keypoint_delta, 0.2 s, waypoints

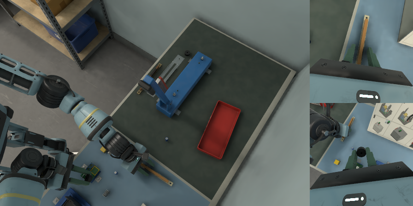R -277 878 75, 68 71 -16, -4 -18 -98, 26. L -65 1033 125, 51 80 -33, -55 0 -84, 36. Base. Camera 1055, -3 92 38, 100 4 0

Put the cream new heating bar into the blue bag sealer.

R500500501499497473501506525 L502506499500500500500500500 B499501500
